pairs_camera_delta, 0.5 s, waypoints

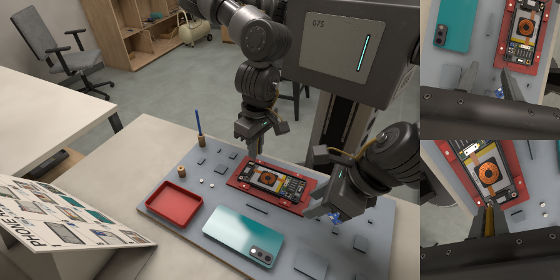R 121 31 652, 10 75 65, -73 50 -47, 14. L 214 131 507, -30 53 79, 54 -59 60, 42. Camera 552, -10 -75 -65

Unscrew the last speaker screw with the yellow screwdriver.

R: position x=-1 y=+0 z=+0 rotation rx=+5.4 ry=+39.7 rz=+34.6 grip=-14 | L: position x=+0 y=+0 z=+0
